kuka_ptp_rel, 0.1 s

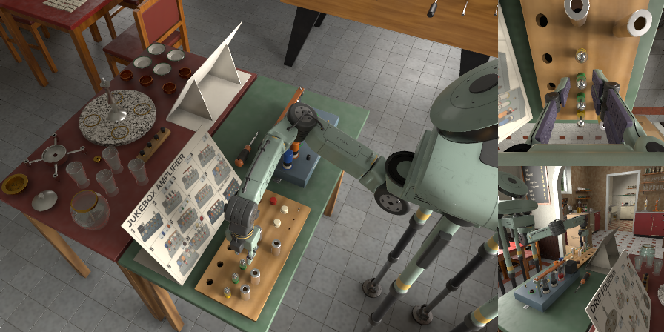R joints 10 107 -85 104 108 -91 5, 573 336 78, 0 -1 -100, -100 0 0, 34. Torso joints 620. Base. Camera 303 780 1189, 29 -53 -79, -89 -46 -2

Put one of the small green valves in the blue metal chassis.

PTP_REL {A1 -0.59, A2 -0.16, A3 -0.21, A4 -0.48, A5 -0.19, A6 0.01, A7 0.07}
